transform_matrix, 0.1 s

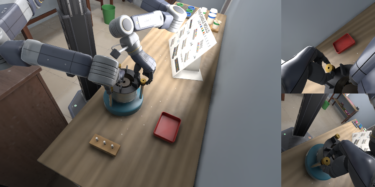R 463 -58 168, 0 3 -100, -82 57 2, 11, tips 17 29 124, 16 65 125, 6 45 63, -10 43 56, -22 42 51. L 491 86 168, 0 1 -100, -82 -57 0, 10, tips 17 -29 124, 16 -64 125, 7 -45 63, -10 -43 56, -22 -42 51. Base. Camera 847 -221 649, -48 41 -77, 55 83 10
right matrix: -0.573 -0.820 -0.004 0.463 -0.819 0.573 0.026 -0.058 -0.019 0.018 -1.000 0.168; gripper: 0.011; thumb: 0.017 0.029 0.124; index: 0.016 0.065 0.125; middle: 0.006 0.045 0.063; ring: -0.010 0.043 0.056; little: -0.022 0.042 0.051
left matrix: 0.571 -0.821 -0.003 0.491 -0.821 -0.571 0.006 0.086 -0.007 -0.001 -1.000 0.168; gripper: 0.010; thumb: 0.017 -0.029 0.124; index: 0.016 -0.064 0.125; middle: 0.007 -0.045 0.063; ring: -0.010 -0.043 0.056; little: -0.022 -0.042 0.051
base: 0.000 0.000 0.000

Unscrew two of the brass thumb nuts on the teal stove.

right matrix: -0.576 -0.818 -0.004 0.462 -0.818 0.575 0.018 -0.060 -0.012 0.014 -1.000 0.169; gripper: 0.000; thumb: 0.020 0.047 0.118; index: 0.018 0.049 0.120; ring: -0.010 0.044 0.056; little: -0.021 0.041 0.052
left matrix: 0.571 -0.821 -0.003 0.490 -0.821 -0.571 0.006 0.085 -0.007 -0.001 -1.000 0.169; gripper: 0.000; thumb: 0.019 -0.046 0.119; index: 0.018 -0.047 0.120; little: -0.021 -0.041 0.052
